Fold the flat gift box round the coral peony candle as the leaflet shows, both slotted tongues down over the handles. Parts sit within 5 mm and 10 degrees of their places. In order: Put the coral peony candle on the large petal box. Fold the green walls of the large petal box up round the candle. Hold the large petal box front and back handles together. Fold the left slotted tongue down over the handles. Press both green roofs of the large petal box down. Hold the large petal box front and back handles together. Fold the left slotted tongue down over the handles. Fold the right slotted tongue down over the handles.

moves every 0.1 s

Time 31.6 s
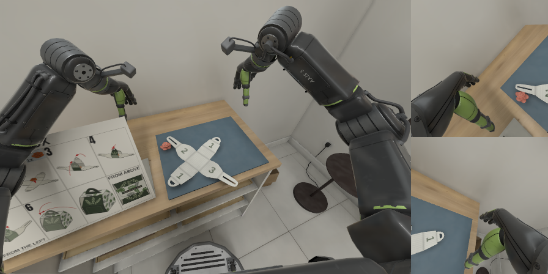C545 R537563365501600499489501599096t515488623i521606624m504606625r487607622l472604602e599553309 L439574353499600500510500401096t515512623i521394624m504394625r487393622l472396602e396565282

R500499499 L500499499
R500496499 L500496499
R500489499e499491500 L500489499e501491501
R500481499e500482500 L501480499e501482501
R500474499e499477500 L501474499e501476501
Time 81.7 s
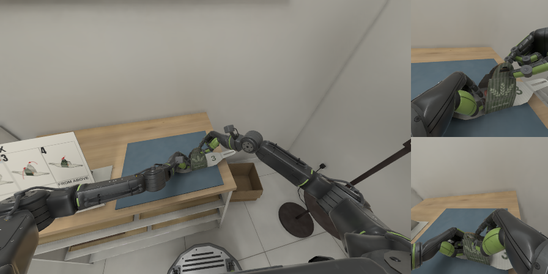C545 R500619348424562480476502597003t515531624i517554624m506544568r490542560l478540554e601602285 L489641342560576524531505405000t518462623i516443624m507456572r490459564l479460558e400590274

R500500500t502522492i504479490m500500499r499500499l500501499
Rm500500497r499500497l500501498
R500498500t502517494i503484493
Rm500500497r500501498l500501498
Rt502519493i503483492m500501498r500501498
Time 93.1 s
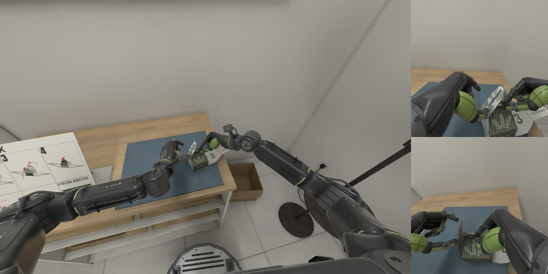C545 R500621349424561477476505597000t515536624i517547624m506545563r490543556l478541551e600603286 L485618344548569554551528419030t515485625i515423625m507456575r490459566l479460559e402594273

R499501500495500497500
R498501501490500495500 Lt500499500
R498500500492500496500
hold
hold
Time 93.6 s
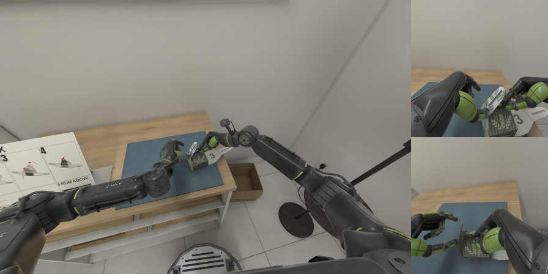C545 R500622349427562471476516596000t515536624i517547624m506545563r490543556l478541551e598601289 L485618344548569554551528419029t515484625i515423625m507456575r490459566l479460559e402594273

hold
L501499498500494500500
L502499498500489500500
L503500498500489500500e518509509
Rt508522491 L503500499500492500500
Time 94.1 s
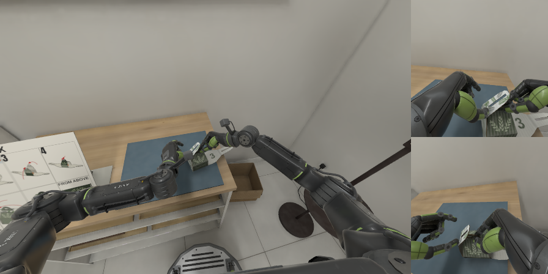C545 R499622349427562471476516596000t515536624i517547624m506545563r490543556l478541551e598601289 L485618344542569559560528425029t515483625i515423625m507456575r490459566l479460559e407597276

L504500500
L504500501
L503501501
L504502501t501501500
Lt501502500
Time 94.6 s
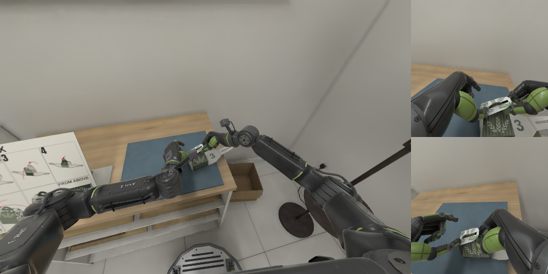C545 R500622349427562471476516596000t516536624i517547624m506545563r490543556l478541551e598601290 L487618345540569561562528427027t514482624i515423625m507456575r490459566l479460559e410598277

hold
Lt502504500
hold
Lt502505501
Lt502505501
Rt505514495i503485493
Rt501503499i501496499 L500500499t502506501
Rt500498500i500502500 L500500498
R499499499t500497500i499504500 L501500499t502506501
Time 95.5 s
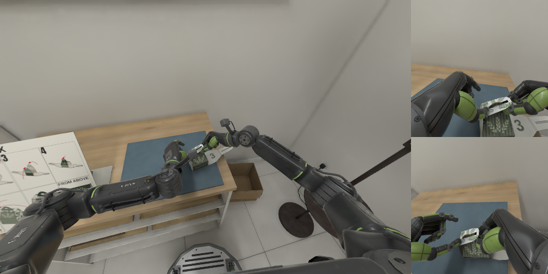C545 R500622349427562471476516596000t515534624i517548625m506545563r490543556l478541551e598601289 L486618344540569560562528427028t516483624i515423625m507456575r490459566l479460559e410598277

Rt501494500i499509500m500500501r500499501l500500501 L503502499
Rt500481500i497529500m500499505r500498504l501499503 L503503499
R500497499t500476499i498535496m500498507l501497504 L503504500t500505500
R502496500t500478499i499524498m500499507r500499507l500499504 L502504500t498505500
R506495503t500492500i500506500m500500506r500499505l500499503 L502504499t496504500
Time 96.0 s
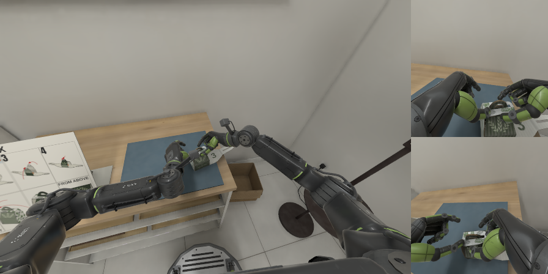C545 R500621349427562471476516596036t515510623i515580623m506543570r490541560l478539554e598601290 L488619345540569561563528427030t519485625i515423625m507456575r490459566l479460559e411599277

R513494506t500505501i500497503r500500504 L501503499
R520493509t500509501m500500503r500500502l501500502 L501503499t495503500
R524496511501501500500i500498501r500500502
R526499512502501500500l501500502 L501504500t494504500
R527501513504500500500 Lt494504500
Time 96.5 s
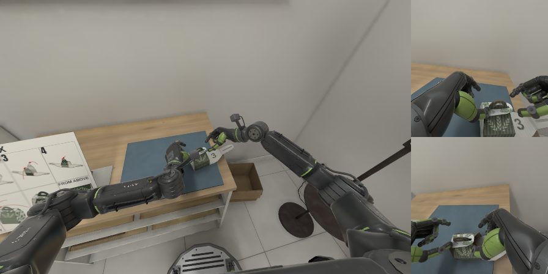C545 R510619355427563473477515596029t515516624i515577626m506543574r490540565l479539558e603598289 L488619345540569561563528427029t518484624i515423625m507456575r490459566l479460559e411599277

R527501514506500499500r500500501l500500502 Lt493504500
R527503515507501499500
R527504516509501500500l500500501 Lt492505500
R528507516510501500500
R529508517512502499500 L499504499500499501500t492505500
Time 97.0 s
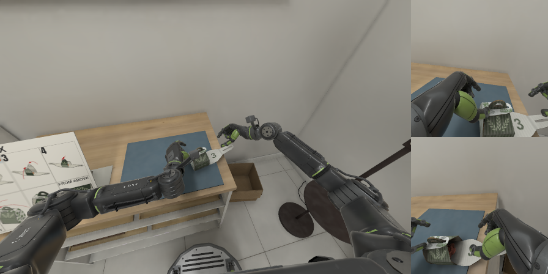C545 R525622364427567483478501598029t515516624i515577626m506543574r490540566l479539559e608597285 L488619345540569561563527427029t517483624i515423625m507456575r490459566l479460559e411599277

R530510518514502499500 Lt492505500
R530512519515502499500 Lt491505500
R531515520516502499500
R527515518515502499500 Lt491505500
R515509510509502500500 Lt490505500
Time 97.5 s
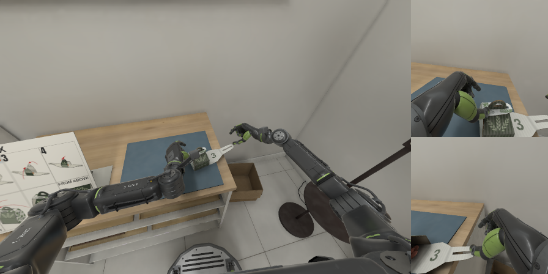C545 R541630376428569505482475595029t515516624i515577626m506543574r490540566l479539559e607602280 L488619345540568561563527428029t517483624i515423625m507456575r490459566l479460559e411599277

R504502502
hold
hold
L499505500t490506499
hold
R499498500
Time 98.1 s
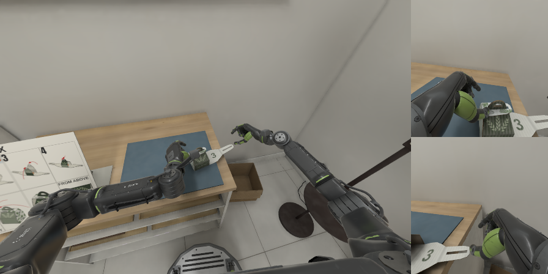C545 R542630377428569507483472595029t515516624i515577626m506543574r490540566l479539559e607603279 L488619345540568561563527428029t516483624i515423625m507456575r490459566l479460559e411599278

R498498500 Lt489506499
hold
hold
hold
R501503501500499500500 L498498499t489510499i500496500
R503507502 L500491498499501500500t489511499
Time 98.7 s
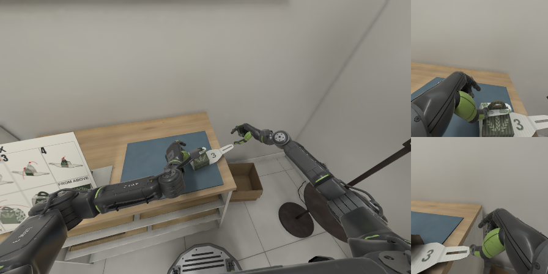C545 R542631377428569507482472594029t515516624i515577626m506543574r490540566l479539559e606603280 L488618345540569561563527428030t513484624i515422625m507456575r490459566l479460559e411599278

R502508502500499500500 L506493496497503495500t492512499e498495503
R501508501 L511499493494506490500t498506500
R500507500501499500500 L511507493493509488500t506498501
R499506500 L508514494493510487500t509494501
R497506499 L504521499493511487500t508494501
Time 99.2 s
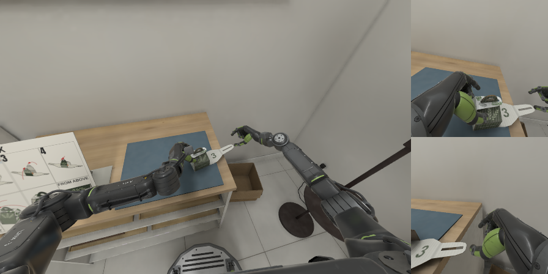C545 R543636378427569506481472594029t515516624i515577626m506543574r490540566l479539559e603605280 L494620342558566548557509418039t511492624i515419625m507456575r490459566l479460559e408598275

R494505498500500499500 L501524505494510488500t504496500
R490503496 L500521504497507493500
R488500494 L499516501e498501496
R489497493e504498499 L499511499
R491492494 L499506499
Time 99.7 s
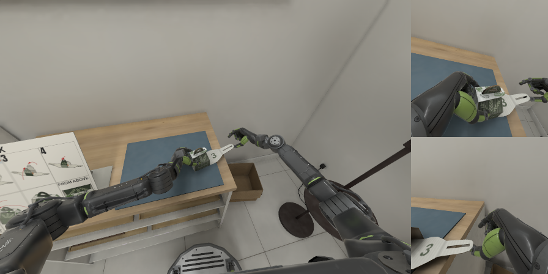C545 R539637376428569506481472594029t515516624i515577626m506543574r490540566l479539559e603605279 L495630343570561538549498413036t515488624i515419625m507456575r490459566l479460559e405599271

R492483495 L499504499
R491473496
R488466494 L499503499
R484463491
R478466488 Lt499496500i500504500m500500499r500500499
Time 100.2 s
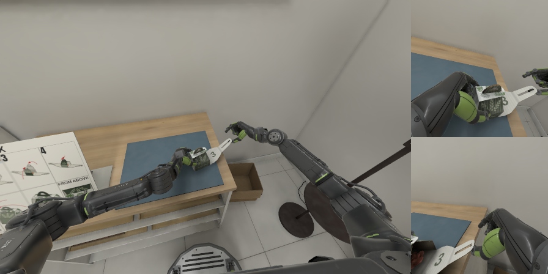C545 R533623373428569506481472594029t515516624i515577626m506543574r490540566l479539559e609600281 L495630343570561538548499412037t516489624i516418625m507456575r490459566l479460559e404599271

R475474485 Lt499490499i500510499m500500497r500500497l500500498
R473486484 Lt500485498i501515498
R472498483 Lt499486499i500514499m500500497r500500497l501500497
R471505483 Lt499490499i500510499m500500497r500500497
R473507484 Lt498492500i499507500m500500497r500500497l501499498
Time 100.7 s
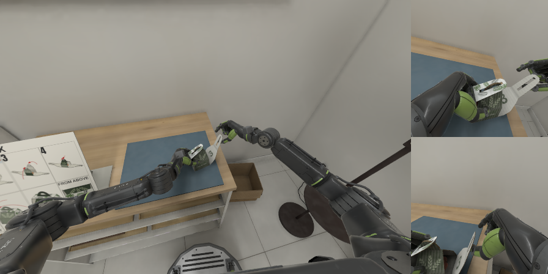C545 R519617365428569506480472594029t515517624i515577626m506543574r490540566l479539559e607601281 L495631343570561537548498413022t517479624i516429625m507456570r490459562l479460556e405599271

R475504484 Lt497497500i499502500m500500497r500500497l500500498
R476499483 Lt497499500i499501500m500500497l500500498
R480493485 Lt498499500i500501500r500499499l500500499
R485489487 Lm500500501r500499500
R489490490 Lt499500500i500500501m500500502r500500502l500500502
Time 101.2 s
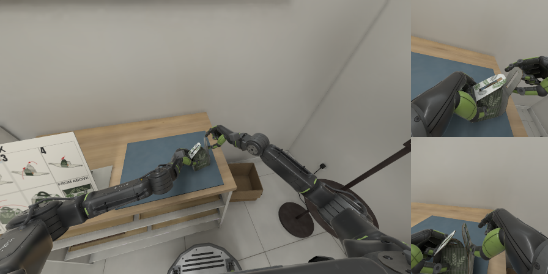C545 R508616357428569506480472594029t515517624i515577626m506543574r490540566l479539559e601607279 L495631343570561537548498413021t516479624i516428625m507456567r490459560l479460554e405599271

R492495493 L500500499i500499500m500500503
R493498495 Lt499501500m500500503r500500503l500501502
R493500495 Ll501500502
R494502496 Lm500500502
R495503497 Lr500500501
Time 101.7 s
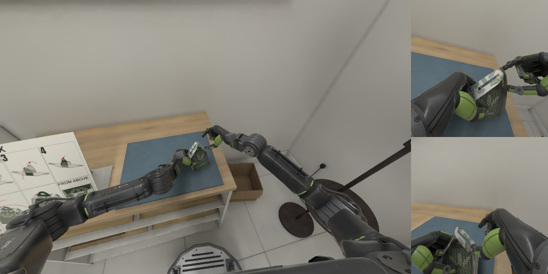C545 R504615355428569506480472594028t514518624i515577626m506543574r490540566l479539559e599609279 L494631343569562538549498413023t515480624i515426625m507456570r490459563l479460557e405599271

R494505496t502498501 Lm500500502l500500501
R494507496t502497501 Lr500501501
R494508497
R494509497t503494501
R494511497t504493501 Lt500508500i500491500m499500503r500500502l500500501
